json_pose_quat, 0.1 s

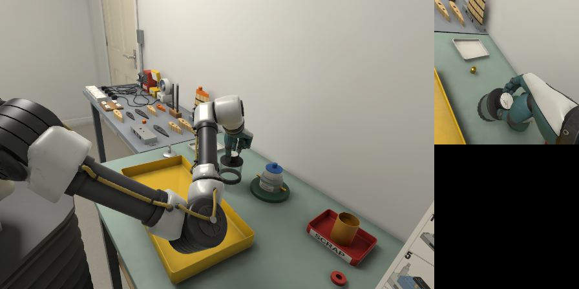R 499 -454 125, 0 0 -100, 97 -24 0, 37, tips 15 21 124, 24 72 125, 6 73 125, -10 40 61, -20 39 55. Base. Camera -242 -536 552, 87 16 -47, 22 -97 8
{"arm": {"position": [0.499, -0.454, 0.125], "rotation": [0.001, -0.786, -0.618, 0.001], "gripper": 0.037, "thumb": [0.015, 0.021, 0.124], "index": [0.024, 0.072, 0.125], "middle": [0.006, 0.073, 0.125], "ring": [-0.010, 0.040, 0.061], "little": [-0.020, 0.039, 0.055]}, "base": [0.000, 0.000, 0.000]}

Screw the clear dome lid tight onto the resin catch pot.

{"arm": {"position": [0.501, -0.470, 0.174], "rotation": [0.001, -0.764, -0.645, 0.001], "gripper": 0.022, "thumb": [0.018, 0.048, 0.116], "index": [0.022, 0.057, 0.122], "middle": [0.006, 0.059, 0.121], "ring": [-0.010, 0.040, 0.058], "little": [-0.020, 0.039, 0.053]}}
